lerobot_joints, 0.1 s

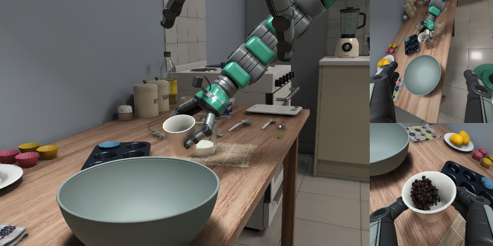R joints -6 13 20 25 50 5 -39, 768 -160 872, 60 45 -66, 73 -64 22, 62, tips 0 -43 145, 12 37 146, -12 36 146. L joints 0 3 23 24 0 21 -18, 584 176 1106, 31 -67 -68, -94 -8 -35, 126, tips 0 75 145, 12 -74 147, -12 -74 147. Camera 495 621 1098, 31 -92 -23, -95 -31 -3
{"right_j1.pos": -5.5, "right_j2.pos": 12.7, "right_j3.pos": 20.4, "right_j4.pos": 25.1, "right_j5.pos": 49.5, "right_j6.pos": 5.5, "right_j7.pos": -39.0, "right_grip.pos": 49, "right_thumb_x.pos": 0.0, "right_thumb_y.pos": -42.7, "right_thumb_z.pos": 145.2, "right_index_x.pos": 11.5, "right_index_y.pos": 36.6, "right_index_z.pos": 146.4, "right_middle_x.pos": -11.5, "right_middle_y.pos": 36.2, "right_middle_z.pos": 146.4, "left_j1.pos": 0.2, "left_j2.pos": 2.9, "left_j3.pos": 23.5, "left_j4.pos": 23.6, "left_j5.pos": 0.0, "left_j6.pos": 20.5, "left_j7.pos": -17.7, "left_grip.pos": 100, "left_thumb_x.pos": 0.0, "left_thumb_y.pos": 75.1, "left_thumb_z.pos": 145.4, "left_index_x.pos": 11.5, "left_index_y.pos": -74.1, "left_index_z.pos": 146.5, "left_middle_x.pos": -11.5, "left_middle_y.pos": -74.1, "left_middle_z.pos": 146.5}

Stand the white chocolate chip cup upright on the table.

{"right_j1.pos": -5.0, "right_j2.pos": 12.3, "right_j3.pos": 26.9, "right_j4.pos": 26.7, "right_j5.pos": 49.1, "right_j6.pos": 6.3, "right_j7.pos": -48.1, "right_grip.pos": 37, "right_thumb_x.pos": 0.0, "right_thumb_y.pos": -23.9, "right_thumb_z.pos": 142.4, "right_index_x.pos": 11.5, "right_index_y.pos": 22.7, "right_index_z.pos": 144.4, "right_middle_x.pos": -11.5, "right_middle_y.pos": 20.9, "right_middle_z.pos": 143.5, "left_j1.pos": 0.2, "left_j2.pos": 2.9, "left_j3.pos": 23.4, "left_j4.pos": 23.7, "left_j5.pos": 0.0, "left_j6.pos": 20.5, "left_j7.pos": -17.6, "left_grip.pos": 100, "left_thumb_x.pos": 0.0, "left_thumb_y.pos": 75.1, "left_thumb_z.pos": 145.4, "left_index_x.pos": 11.5, "left_index_y.pos": -74.1, "left_index_z.pos": 146.5, "left_middle_x.pos": -11.5, "left_middle_y.pos": -74.1, "left_middle_z.pos": 146.5}
